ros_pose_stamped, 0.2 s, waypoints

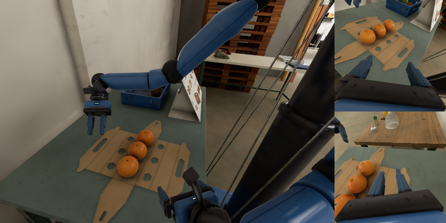R 621 -188 121, 8 82 -57, 100 -9 1, 32. L 372 86 112, 7 -81 -58, -100 -9 0, 94. Base. Camera 488 305 521, -24 -81 -54, -97 24 7
right_pose: {position: {x: 0.6205, y: -0.1877, z: 0.1210}, orientation: {x: -0.655, y: -0.599, z: -0.343, w: 0.309}}
right_gripper: {position: 0.0322}
left_pose: {position: {x: 0.3718, y: 0.0858, z: 0.1115}, orientation: {x: 0.654, y: -0.600, z: 0.340, w: 0.310}}
left_gripper: {position: 0.0940}
base: {forward: 0.0000, left: 0.0000, turn_left: 0.000}

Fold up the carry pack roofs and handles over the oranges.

right_pose: {position: {x: 0.6248, y: -0.2012, z: 0.1112}, orientation: {x: -0.686, y: -0.570, z: -0.362, w: 0.270}}
left_pose: {position: {x: 0.3633, y: 0.0659, z: 0.1038}, orientation: {x: 0.654, y: -0.606, z: 0.366, w: 0.267}}
left_gripper: {position: 0.0540}
base: {forward: 0.0002, left: 0.0002, turn_left: 0.000}
